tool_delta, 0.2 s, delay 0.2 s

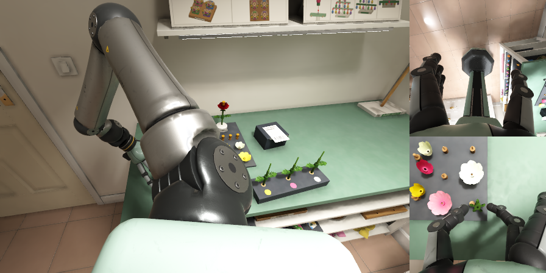R -185 580 497, 53 84 11, 23 -2 -97, 34, tips 0 -26 145, 23 102 129, 0 25 146, -23 102 129. L -431 310 -88, 0 100 0, 7 0 100, 126, tips 0 76 145, 23 -74 147, 0 -74 147, -23 -74 147. Base. Head -86 41. Camera 643, 0 65 76, 100 0 0

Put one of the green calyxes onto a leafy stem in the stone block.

R492497508499502503494t500502500i500499501m500497500r500500500 L500500500 B500500500
